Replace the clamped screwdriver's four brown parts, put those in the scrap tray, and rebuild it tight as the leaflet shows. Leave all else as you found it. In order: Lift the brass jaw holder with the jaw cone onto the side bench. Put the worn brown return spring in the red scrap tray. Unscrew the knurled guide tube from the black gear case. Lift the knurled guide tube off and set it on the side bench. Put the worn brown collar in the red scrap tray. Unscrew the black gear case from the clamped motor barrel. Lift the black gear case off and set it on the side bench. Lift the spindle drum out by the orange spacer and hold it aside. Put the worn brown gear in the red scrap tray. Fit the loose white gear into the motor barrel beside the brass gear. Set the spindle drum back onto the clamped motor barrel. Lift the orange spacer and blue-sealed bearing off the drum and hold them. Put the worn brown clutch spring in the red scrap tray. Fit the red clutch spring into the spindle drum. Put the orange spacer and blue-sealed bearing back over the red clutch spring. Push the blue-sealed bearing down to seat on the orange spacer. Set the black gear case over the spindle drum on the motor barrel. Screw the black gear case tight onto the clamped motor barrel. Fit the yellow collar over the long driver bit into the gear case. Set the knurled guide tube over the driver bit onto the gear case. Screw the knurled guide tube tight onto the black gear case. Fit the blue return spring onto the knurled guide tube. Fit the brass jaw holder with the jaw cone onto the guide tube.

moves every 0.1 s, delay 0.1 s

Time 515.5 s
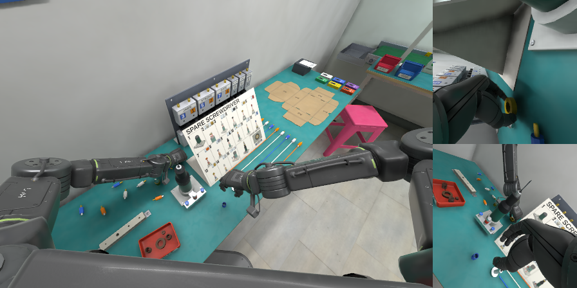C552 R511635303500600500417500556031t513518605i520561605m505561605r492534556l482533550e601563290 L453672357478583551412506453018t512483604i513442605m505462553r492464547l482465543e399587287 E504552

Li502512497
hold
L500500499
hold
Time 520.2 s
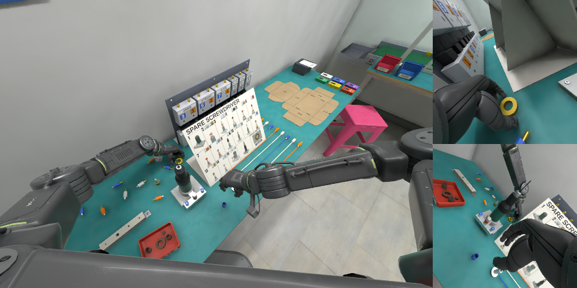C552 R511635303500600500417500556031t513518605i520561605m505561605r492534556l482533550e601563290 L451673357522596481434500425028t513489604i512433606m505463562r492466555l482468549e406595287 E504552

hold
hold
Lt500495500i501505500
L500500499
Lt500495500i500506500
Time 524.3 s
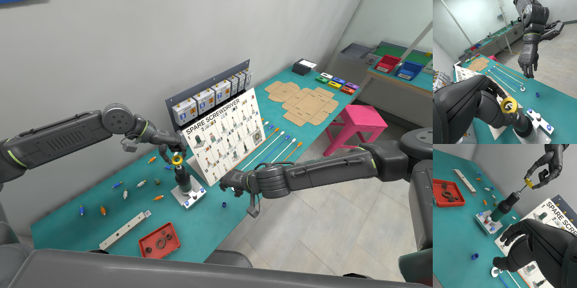C552 R511635303500600500417500556031t513518605i520561605m505561605r492534556l482533550e601563290 L467614320513596474410501456018t513482604i513440605m505462553r492464547l482465543e382568276 E504552

L500531498
L500525498
L500520498
L501515499
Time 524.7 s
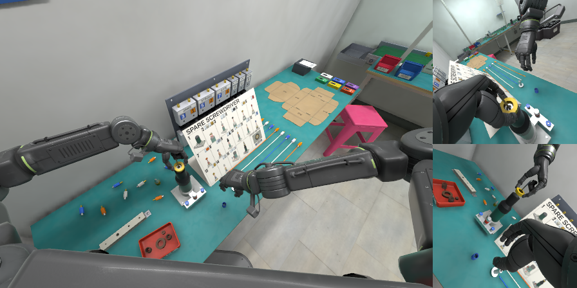C552 R511635303500600500417500556031t513518605i520561605m505561605r492534556l482533550e601563290 L467623320513596474410501456018t513482604i513441605m505462553r492464547l482465543e383571276 E504552

hold
L501502499
hold
Lt499482495
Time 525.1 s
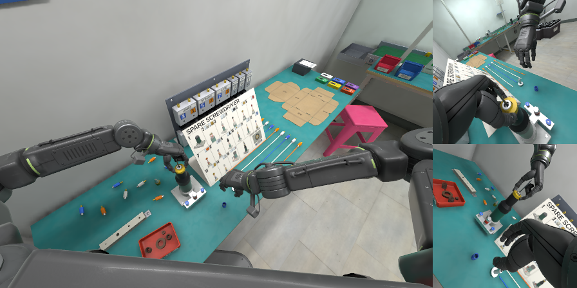C552 R511635303500600500417500556031t513518605i520561605m505561605r492534556l482533550e601563290 L467625320513596474410501456018t513482604i513441605m505462553r492464547l482465543e383572276 E504552

hold
Lt500486497i502512497
Lt500495499i501504499
L501499499t500501500i500499500
Lt500501500i500499500
Lt500502500i500499500
L501498499t500502500i500498500
L501496499t500505500i500494500m500500501r500501501l500500501
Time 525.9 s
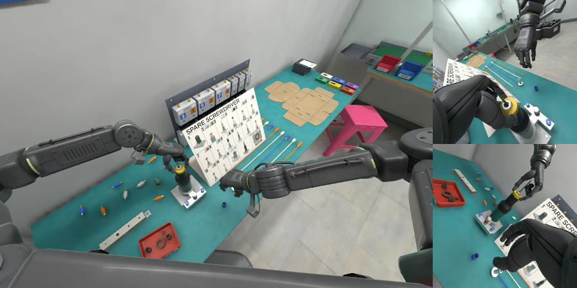C552 R511635303500600500417500556031t513518605i520561605m505561605r492534556l482533550e601563290 L467625320513596474410501456023t514486604i513438605m505462553r492464547l482465543e383572276 E504552

L500486499i500494500m500501505l501502502
L500474499t499503500m500502506r500501505l500501504
L500459499m500501506r500501504l500501503
L501450499m500500505
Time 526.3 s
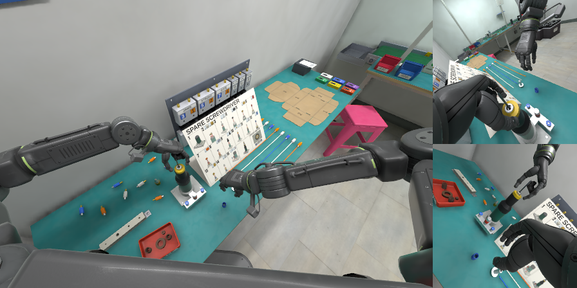C552 R511635303500600500417500556031t513518605i520561605m505561605r492534556l482533550e601563290 L467619320513596474410501456029t513490604i513433605m505464559r492466551l482467546e382570275 E504552

L503451501r500500502l500500501
L507458505l500500501
L517470515r500500502l500500501
L527483526l501500501
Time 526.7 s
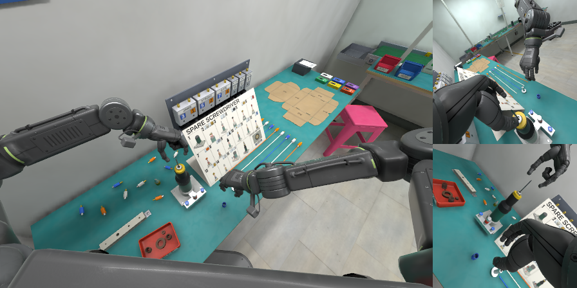C552 R511635303500600500417500556031t513518605i520561605m505561605r492534556l482533550e601563291 L469605322513596474410501456029t513490604i513433605m505464562r492466553l482467548e383566278 E504552

L534499535r500500502l501500503
L536514537l500500501e535514538
L530524530l500500501e530513529
L521528519
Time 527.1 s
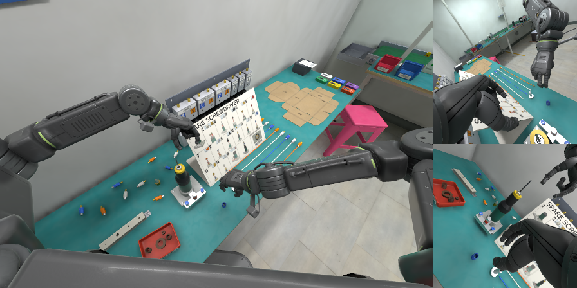C553 R511635303500600500417500556031t513518605i520561605m505561605r492534556l482533550e601563290 L478607332513595473410500456029t513490604i513433605m505464562r492466555l482467549e393570289 E504552

L511522509
hold
hold
hold
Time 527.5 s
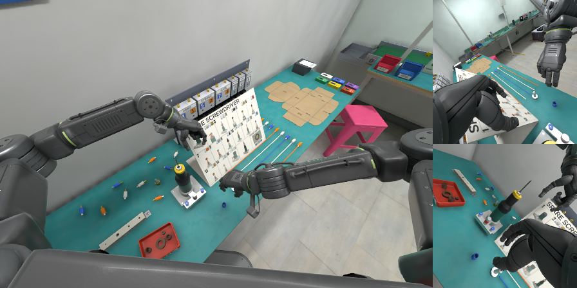C552 R511635303500600500417500556031t513518605i520561605m505561605r492534556l482533550e601564290 L481613335513596474410500456029t513490604i513433605m505464562r492466555l482467550e396573292 E504552

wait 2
Li500499500
Lt500502501i500496501m500500504
Lt500508501i502489501m499497519
Lt500515500i505484500m499479536
